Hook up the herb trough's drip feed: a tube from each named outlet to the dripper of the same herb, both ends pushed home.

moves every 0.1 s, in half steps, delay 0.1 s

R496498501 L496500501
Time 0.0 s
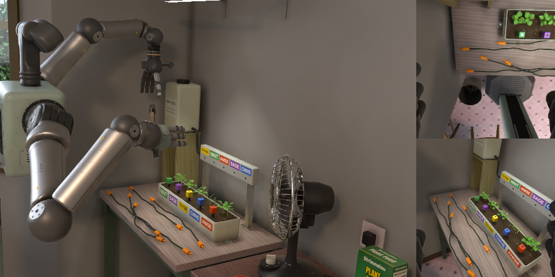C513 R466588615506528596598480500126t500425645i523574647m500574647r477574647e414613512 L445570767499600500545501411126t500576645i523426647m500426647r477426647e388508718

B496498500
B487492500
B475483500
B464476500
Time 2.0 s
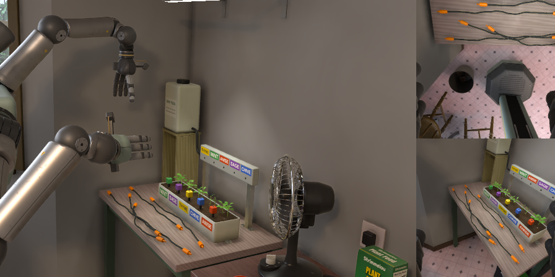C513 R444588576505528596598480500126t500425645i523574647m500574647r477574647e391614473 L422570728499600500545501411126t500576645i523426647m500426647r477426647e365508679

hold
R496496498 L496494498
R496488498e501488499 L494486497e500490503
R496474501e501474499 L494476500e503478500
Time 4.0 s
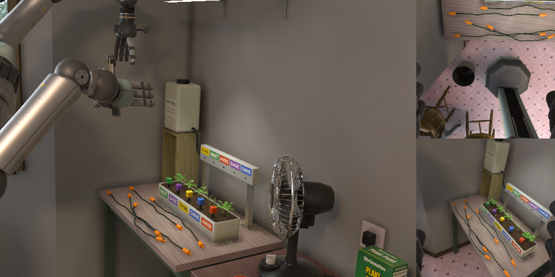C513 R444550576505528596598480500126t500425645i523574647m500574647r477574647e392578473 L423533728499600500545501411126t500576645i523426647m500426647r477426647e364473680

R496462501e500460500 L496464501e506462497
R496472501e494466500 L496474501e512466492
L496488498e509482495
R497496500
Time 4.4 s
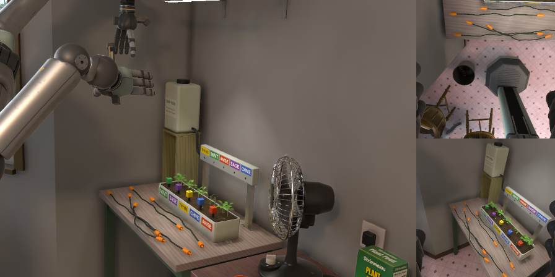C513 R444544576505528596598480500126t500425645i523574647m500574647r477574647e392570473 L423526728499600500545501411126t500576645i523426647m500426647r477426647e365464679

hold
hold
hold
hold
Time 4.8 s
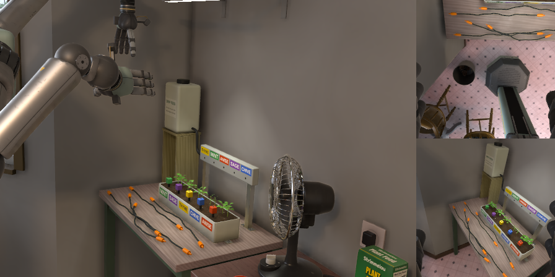C513 R445544576505528596598480500126t500425645i523574647m500574647r477574647e391570473 L423526728499600500545501411126t500576645i523426647m500426647r477426647e365464679

Li500498499r500498499
L496498501i500490495r500490495
Li500486493r500486493
Li500480489r500480489
Li500485491r500485491
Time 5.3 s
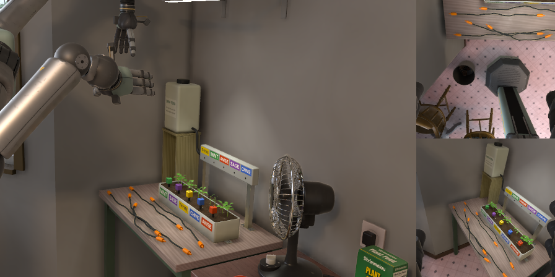C513 R444544576505528596598480500126t500425645i523574647m500574647r477574647e391570473 L423526728499600500545501411126t500576645i523418643m500426647r477418643e365464679

Li500487491r500487491
Li500492493r500492493
Li500494495r500494495
hold
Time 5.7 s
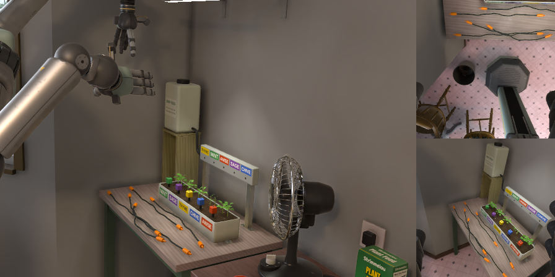C513 R444544576505528596598480500126t500425645i523574647m500574647r477574647e391570473 L423526728499600500545501411126t500576645i523400632m500426647r477400632e365464679

Ri500503499r500503499
Ri500511495r500511495
Ri500517491r500517491
Ri500519489r500519489
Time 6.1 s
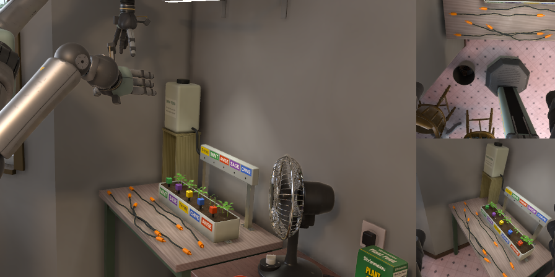C513 R444544576505528596598480500126t500425645i523580644m500574647r477580644e391570473 L423526728499600500545501411126t500576645i523397629m500426647r477397629e365464679

Ri500516489r500516489
Ri500512491r500512491
Ri500508493r500508493
Ri500505496r500505496
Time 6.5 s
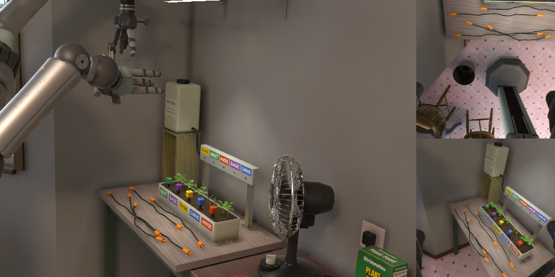C513 R444544576505528596598480500126t500424645i523599632m500574647r477599632e391569473 L423526728499600500545501411126t500576645i523397629m500426647r477397629e365464679

hold
R499506501500500497500t500504500m500496500 L496506501t500496500m500504500
R503520500499502493500t500507500m500493500 L497518506499504499500t500493500m500508500
R509542498496504484500t500510500m500491500 L498536510497508497500t500490500m500510500e513508493
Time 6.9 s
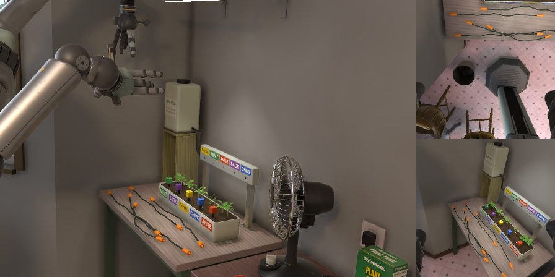C513 R445545576506528596598479500126t500427645i523603629m500571647r477603629e391570473 L423527728499600500545500410126t500573645i523397629m500429647r477397629e366464678

R516566496495504477500t500511500m500490500 L501554516496510496500t500490500m500510500e514508492
R517582495494506473500t500509500m500490500 L502566517496512493500t500491500m500510500e523516495
R517588495491506470500t500508499m500489499 L502570520496514493500t500492500m500510500
R516588494487506468500t500506499m500489499 L502572520497514494500t500494500m500511500
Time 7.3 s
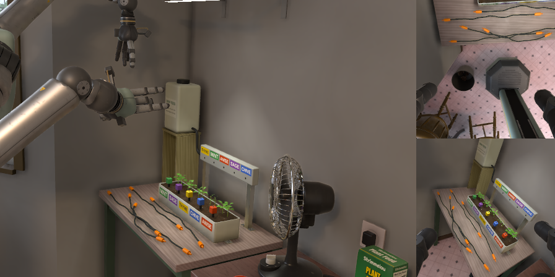C513 R449560575514530594592462498102t500438646i523603629m500558647r477603629e384575474 L424540731503600497537496407102t500562646i523397629m500442647r477397629e369466677

R514586495486508467500t500506500m500489500 L505572520497514494500t500494499m500511500
R513588493486510467500t500507500m500490500 L502574520499516493500t500493499m500511500
R514580495484510468500t500508500m500489500 L499570520499516493500t500493499m500511500
R516578496484510468500t500509500m500489500 L501572518502518493500t500492500m500511500
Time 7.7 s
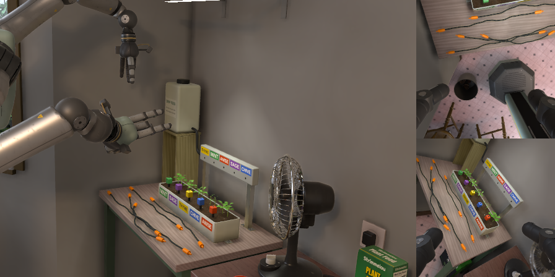C513 R453580574528534590580440498082t500445645i523603629m500545646r477603629e373581476 L425556736507600494525492404082t500554645i523397629m500455647r477397629e376474678

R517572498484510468500t500509500m500488500 L501572518503518494500t500491500m500512500
R520572501482510468500t500509500m500488500 L501574518503520494500t500491500m500512500
R522568504480512469500t500509500m500488500 L499574520503520494500t500491500m500512500e521538516
R524564505480514472500t500508500m500488500 L499574520503520494500t500491500m500512500e523544514
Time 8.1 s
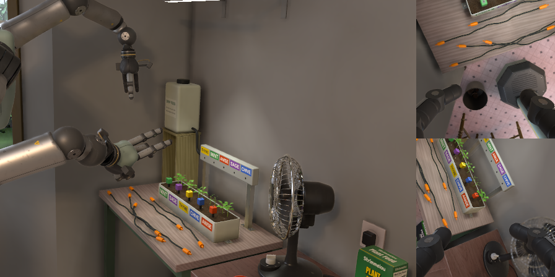C513 R458596574542536583563423501059t500455645i523603629m500531647r477603629e364587481 L426572740510599494510493401059t500545645i523397629m500469647r477397629e383483680

R524562508478514474500t500509500m500495500 L496572520503522494500t500491500m500506500
R525560512476514476500t500510500m500495500 L495572518506522495500t500490500m500505500
R528560513474516478500t500511499 L495574518506522495500t500489500
R525558512472516482500t500512499 L498574515507524496500t500488500
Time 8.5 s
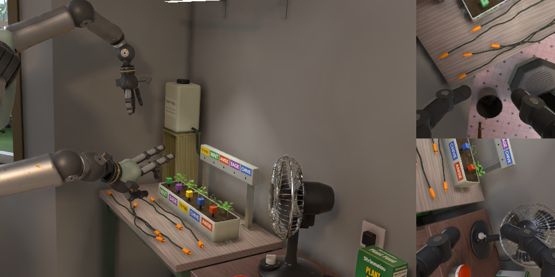C513 R465610576558539572548413509040t500465645i523603629m500523647r477603629e358594489 L426589744513599495494496400040t500535645i523397629m500478647r477397629e388492683

R522558515470516485500t500502500m500498500 L495574518507524496500t500499499m500503499
R518556516468514489500t500509498i500497503m500485495r500497503 L495572518507524496500t500491498i500502502m500515495r500502502
R512554516466512493500t500501500i500499500m500499500r500499500 L494570517509524495500t500498500i500501500m500499500r500501500
R507550513466510499500t500504500m500503501 L495570515509524495500t500496500m500496501
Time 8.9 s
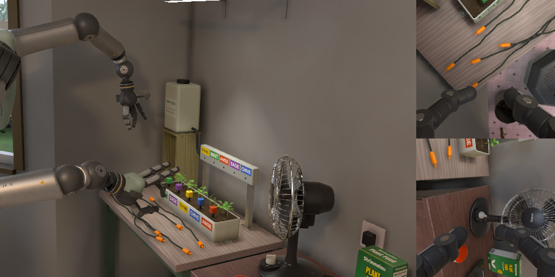C513 R470623579569547555541412525023t500473644i523602630m500514645r477602630e355602500 L426606748515599497475501403023t500527644i523398630m500486645r477398630e391504685

R501548513464508503500t500503500m500501501 L494570517509526498500t500500501i500499499m500495501r500499499e505550517
R494542511466506507500t500512497i500500499m500484494r500500499 L494568517509526498500t500497501m500497501e502548517
R486538508465504513500t500500501i500504496m500503500r500504496 L494568514510524496500t500497500i500497498r500497498e504550513
R479534503467500514500t500500501m500504501 L492566515509524498500i500496496r500496496
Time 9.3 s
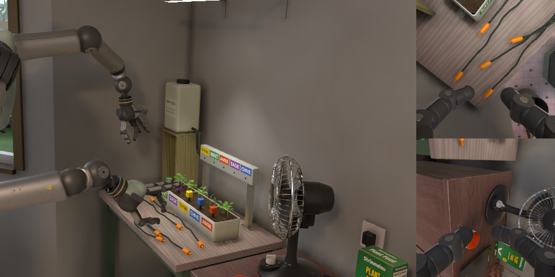C513 R471634581570562537545423544013t500480643i523597634m500510643r477597634e355607509 L425622752517599500457508410027t500525645i523400632m500480646r477400632e393515688

R473532500470498517500m500511503 L494564514509526498500i500498498r500498498
R466528496471496521500 L494566514510526496500
R461524493472494523500 L494566514511524498500
R458520490473492524500 L492564515510524499500
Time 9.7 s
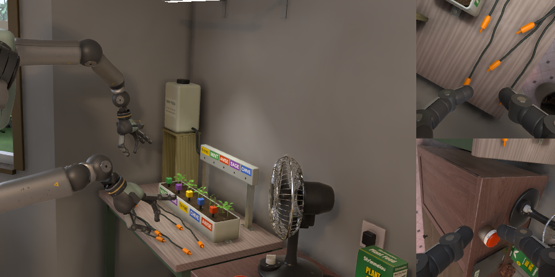C513 R464641581559578522553442562025t500478645i523598633m500520646r477598633e360609512 L424637755519598503440514421026t500523645i523398629m500479647r477398629e393527691

R451518488476490527500 L491566514509526498500
R450514487479490527500 L492562515509524498500
R447512489480490526500 L492560515510524499500
R455508490485492522500 L494548511507520499500
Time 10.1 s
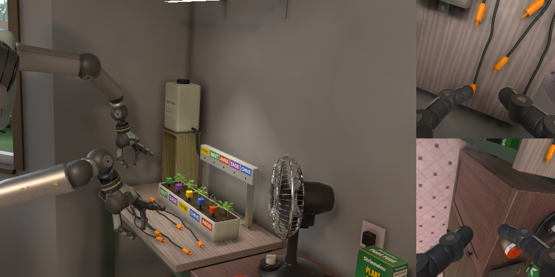C513 R454646578542590511557465574025t500477645i523598633m500521646r477598633e354614532 L423651759521598506427520435026t500523645i523398629m500479647r477398629e391539694

R468504489491494517500 L496532504506512497500
R482502492495496510500 L499516499504506499500
hold
hold
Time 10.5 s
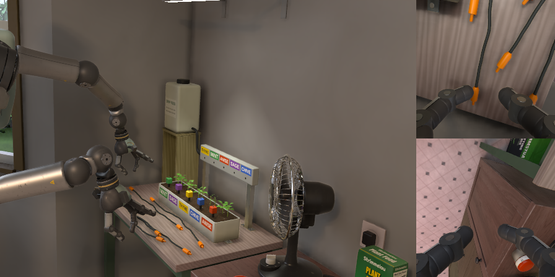C513 R448647576532595507557475579025t500477645i523598633m500521646r477598633e349615545 L423658760522597508422522442026t500523645i523398629m500479647r477398629e389546695

hold
R499498499
hold
hold
R497498497 L497496497
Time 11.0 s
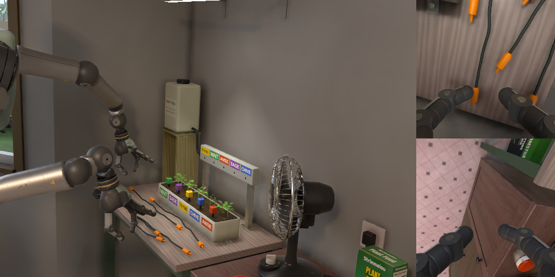C513 R448647576532595506557476579025t500477645i523598633m500521646r477598633e349615545 L423658760522597508422522442026t500523645i523398629m500479647r477398629e389546695

R496498496
L497496497
hold
hold
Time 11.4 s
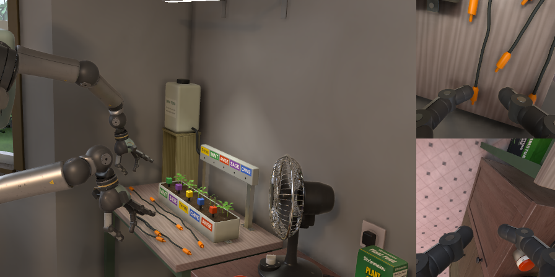C513 R448647576532595506557475579025t500477645i523598633m500521646r477598633e349615545 L422658760522597508422522442026t500523645i523398629m500479647r477398629e389546695

Le499512499
Le499528490
Le499540484
Le497544481
Le494546484
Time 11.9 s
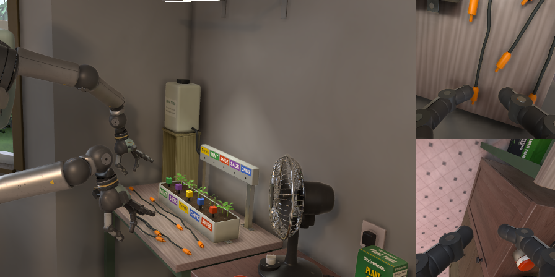C513 R448647576532595506557476579025t500477645i523598633m500521646r477598633e349615545 L422658760522597508422522442026t500523645i523398629m500479647r477398629e389551692

Le492544486
L497498497e489546488
Le486544488
L499498496e485542489
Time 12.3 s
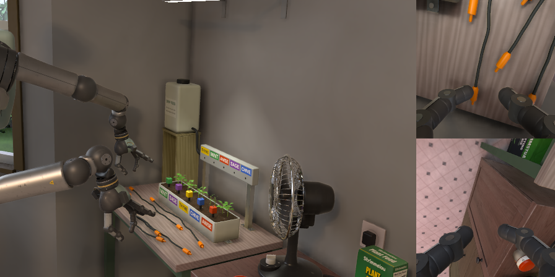C513 R448647576532595506557476579025t500477645i523598633m500521646r477598633e349615546 L422657760522597508422523442026t500523645i523398629m500479647r477398629e388561688

Le483542494
Le482542495
Le480540496
Le478540496
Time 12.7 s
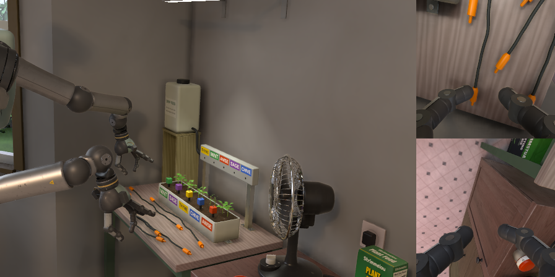C513 R448647576532595506557476579025t500477645i523598633m500521646r477598633e349615545 L423657760522597508422522442026t500523645i523398629m500479647r477398629e385570685

Le475540496
Le473540497
L499498496e472540499
Le469538499
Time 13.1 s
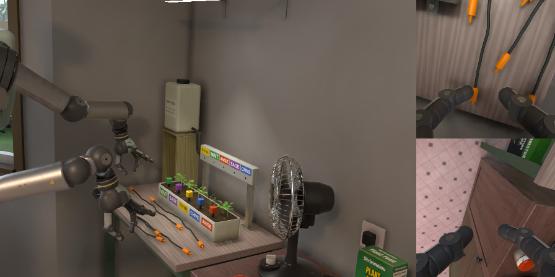C513 R448647576532595506557475579025t500477645i523598633m500521646r477598633e349615545 L422657760522597508422522442026t500523645i523398629m500479647r477398629e379579684

Le467538500
L499500499e467536500
Le465534500
L499498499500502500500e465532500
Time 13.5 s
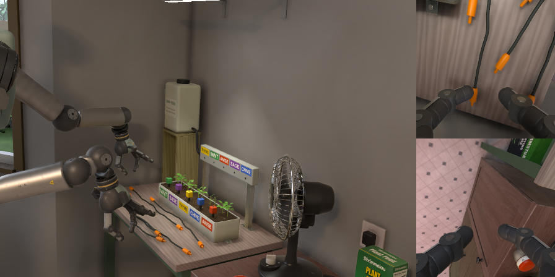C513 R448647576532595506557476579025t500477645i523598633m500521646r477598633e349615545 L422658760522597508422523442026t500523645i523398629m500479647r477398629e373588683

Le467530500
L497498497e467528500
Le470522497
hold
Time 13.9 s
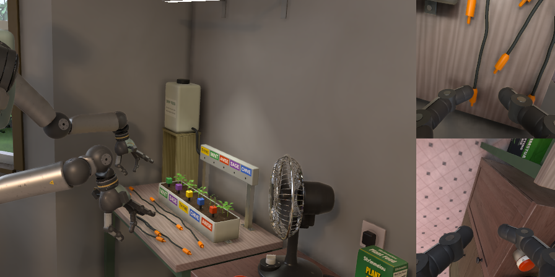C513 R448647576532595506557475579025t500477645i523598633m500521646r477598633e349615546 L423658760522597508421522443026t500523645i523398629m500479647r477398629e365595683

hold
L500498497
hold
hold
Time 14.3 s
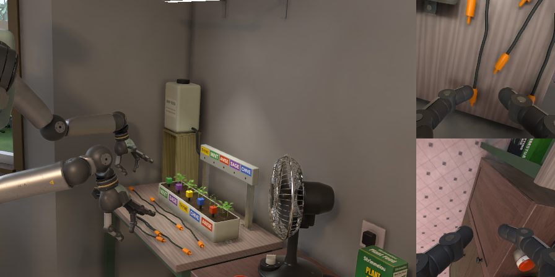C513 R448647576532595506557475579025t500477645i523598633m500521646r477598633e349615545 L422658760522597508421523442026t500523645i523398629m500479647r477398629e362596683

R499498499
L497498497
L497498494 B501500500
L496498493 B503501500
L495498491 B504502501
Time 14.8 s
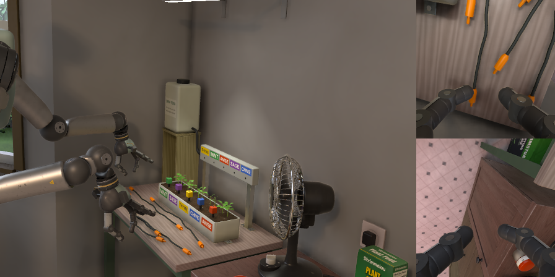C513 R448646576532595506557475579025t500477645i523598633m500521646r477598633e349615545 L422658760522597508421523442026t500523645i523398629m500479647r477398629e362596682

L495498491 B505502501
L492498491 B506502501
L491498487 B507502501
L491498484 B508503501
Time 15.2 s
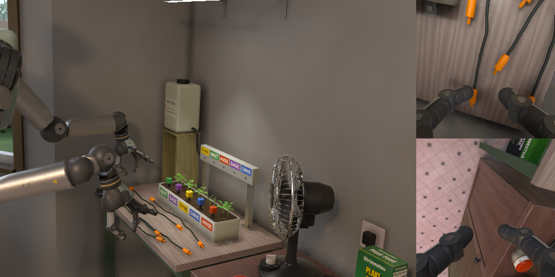C513 R449647578532595507557475579025t500477645i523598633m500521646r477598633e351615547 L422657760522597508422523442026t500523645i523398629m500479647r477398629e362598683

L489498483 B508503501
L488498481 B509503502
L488498481500502500500 B510503502
L487498480 B511504502
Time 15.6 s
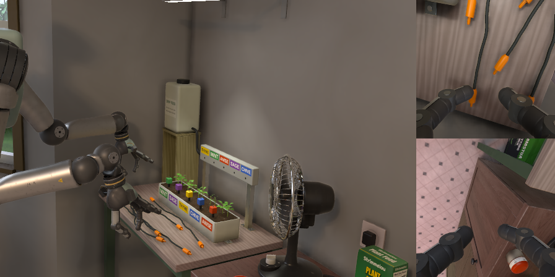C513 R452647581532595507556475579025t500477645i523598633m500521646r477598633e354615550 L422657760522597508422523442026t500523645i523398629m500479647r477398629e362601683

L488498478 B512504501
L487500477 B512504502
L485500475 B513505502
L483498475500502500500 B513505502
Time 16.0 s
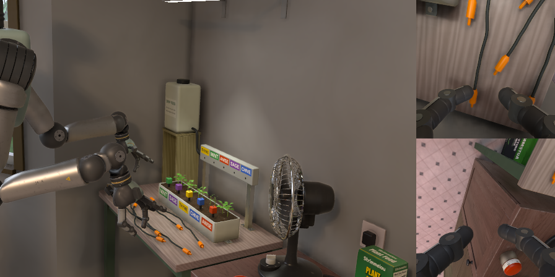C513 R456647586532595507556476579025t500477645i523598633m500521646r477598633e358615554 L423657760522597508422523442026t500523645i523398629m500479647r477398629e362604684

L484498474 B514505502
L484500474 B514505503
L483498472 B515505503
L483498472500502500500 B516505502
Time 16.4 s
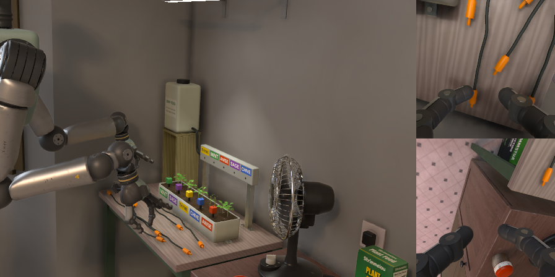C513 R460646591532595507555475580025t500477645i523598633m500521646r477598633e362615559 L422658760522597508422523442026t500523645i523398629m500479647r477398629e361607685

L483500472 B516506502
L483498470 B516506502
L481498471 B515506503
L480498472 B515506503
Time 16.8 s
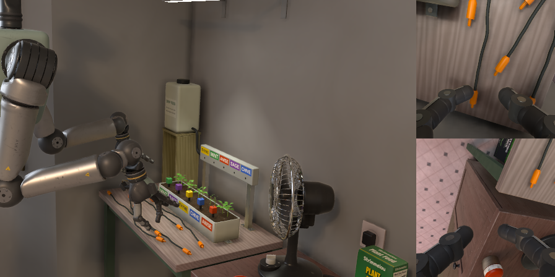C513 R465647598532595507555475580025t500477645i523598633m500521646r477598633e368615565 L423657760522597508422523442026t500523645i523398629m500479647r477398629e359610687

L480498469499502499500 B516506503
L481498471 B516505502
L484500471499502501500 B516505502
L483500470 B516506503
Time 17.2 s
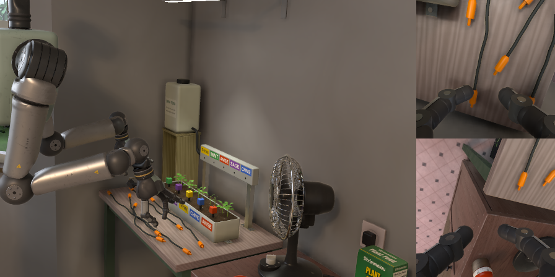C513 R470646604532595508554475580025t500477645i523598633m500521646r477598633e373615570 L422657760523597508422523442026t500523645i523398629m500479647r477398629e358613689

L483500472 B516506503
L481498474 B515505502
L481498474500502500500 B515505502
L483498472 B514505502
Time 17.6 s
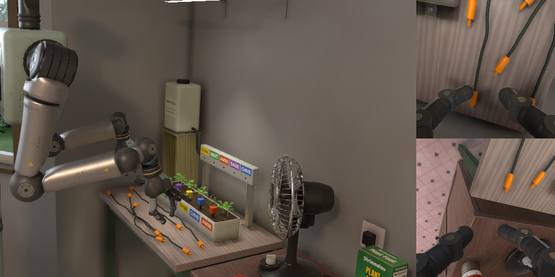C513 R475647611532595508554476581025t500477645i523598633m500521646r477598633e378615576 L423657760522597508422522442026t500523645i523398629m500479647r477398629e356615692

L484498474 B514505502
L485500475 B513505502
L484498477 B513505503
L484500479 B512504502
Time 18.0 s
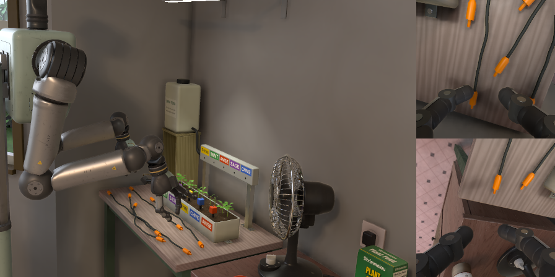C513 R480647616531595508553475581025t500477645i523598633m500521646r477598633e383615581 L423657760522597508422523442026t500523645i523398629m500479647r477398629e354616695

L487498480499502499500 B511504502
L488498478 B510504502
L488498481 B510504502
L488500484 B510503501
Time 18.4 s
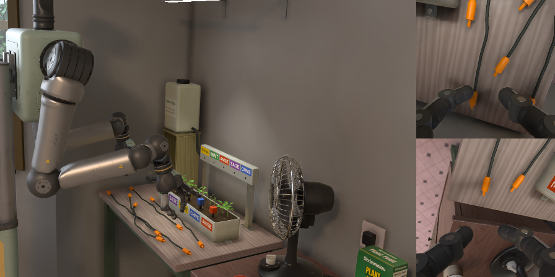C513 R483647621531595508552476582025t500477645i523598633m500521646r477598633e387615585 L423657760523597507422523442026t500523645i523398629m500479647r477398629e353616696

L491498484 B508503501
L493498487 B507502501
L491498487 B506502501
L492498488 B505502501
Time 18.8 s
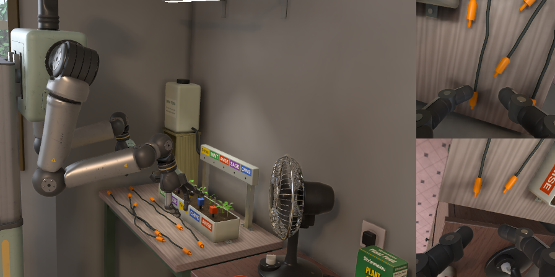C513 R486647625531595508552476582025t500477645i523598633m500521646r477598633e389615588 L423657760522597507422522442026t500523645i523398629m500479647r477398629e352617697

L495498491 B504502501
L495500494500502500500 B504501501
L496500496
B501500500
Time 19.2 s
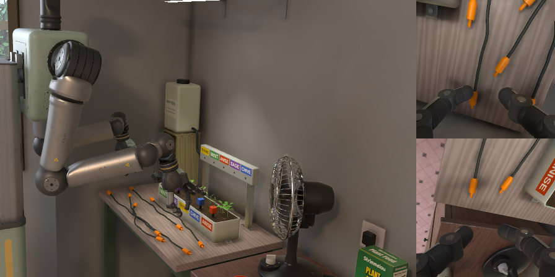C513 R487646627531595508552475582025t500477645i523598633m500521646r477598633e391615590 L423657760522597507422523442026t500523645i523398629m500479647r477398629e352617698

hold
hold
L497498497
hold
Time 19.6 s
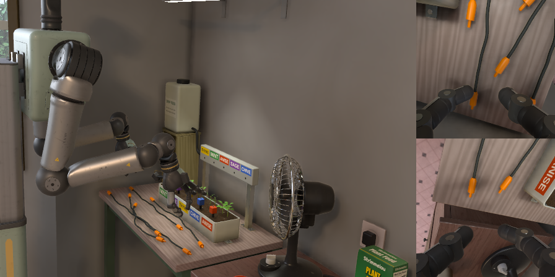C513 R487647627531595508552475582025t500477645i523598633m500521646r477598633e391615590 L423657760522597507421522442026t500523645i523398629m500479647r477398629e352617698

hold
R499510499496500504500 L498498491501504501500
R500522497493500510500 L497498481501512504500
R502544496488500516500 L496500472503520506500
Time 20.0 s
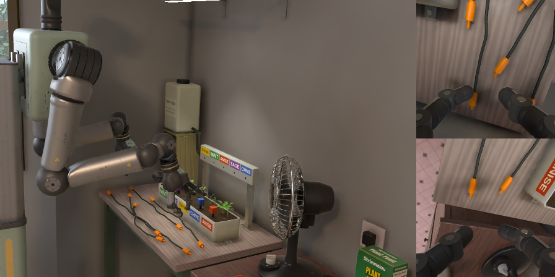C513 R487647627530595507552477582025t500477645i523598633m500521646r477598633e392615590 L423657759522597507421522443026t500523645i523398629m500479647r477398629e351617698

R501564499485502525500 L496500463504526507500
R506574500483500529500 L495502453504530510500
R506576503485500528500 L497502449504532510500
R504560504489500521500 L498504445504532510500
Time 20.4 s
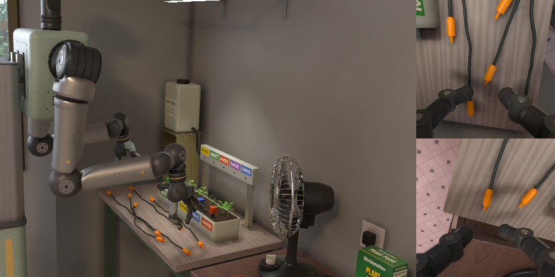C513 R488661627514599497555495584025t500477645i523598633m500521646r477598633e402616591 L422658751517598506410518460026t500523645i523398629m500479647r477398629e344616700

R503536503494500514500 L501506445505532509500
R500516500 L504510445504532510500
R499502499500500503500 L509512448504532510500
L515512451504532510500
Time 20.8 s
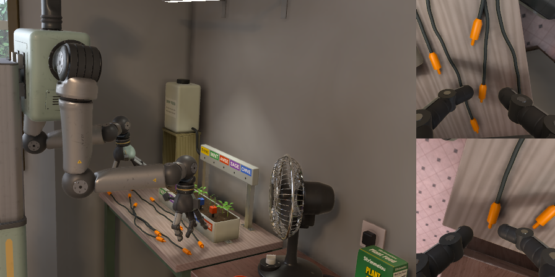C513 R489670627502600491555507584025t500477645i523598633m500521646r477598633e409617593 L423659740511599506402512484026t500523645i523398629m500479647r477398629e337615705

L518516454502532511500
L519520461501532513500
L521522467501532513500
L522524474502530511500
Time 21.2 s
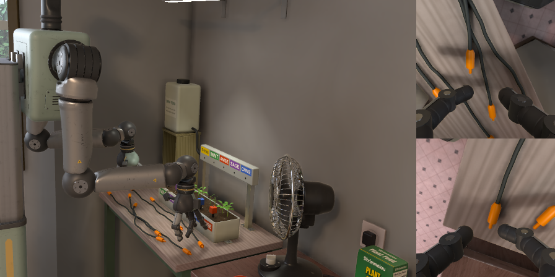C513 R489670627501600491555507583025t500477645i523598633m500521646r477598633e409617594 L427663730503600507400503508026t500523645i523398629m500479647r477398629e340615710

L521526484501528510500
L516522494500522508500
L510516499500512506500
L503508500500506503500
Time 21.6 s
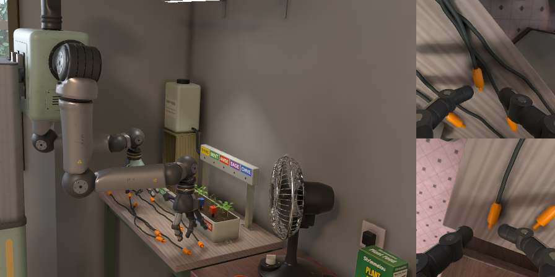C513 R489670627501600491555507584025t500477645i523598633m500521646r477598633e409617594 L432669726497600508404494528026t500523645i523398629m500479647r477398629e346615711

hold
hold
hold
R499500501
